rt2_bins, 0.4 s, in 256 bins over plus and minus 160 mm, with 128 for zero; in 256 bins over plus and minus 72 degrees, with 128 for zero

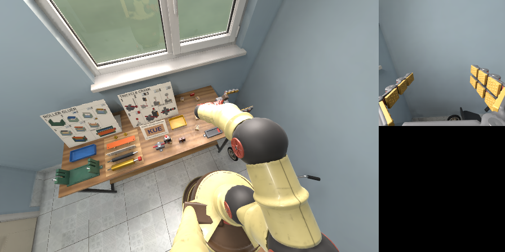R 565 -76 416, 46 -88 -7, -89 -46 -5, 132. Base. Camera 37 191 990, 48 5 -87, 11 -99 0

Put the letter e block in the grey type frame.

0 130 134 127 128 128 128 0 149 190 119
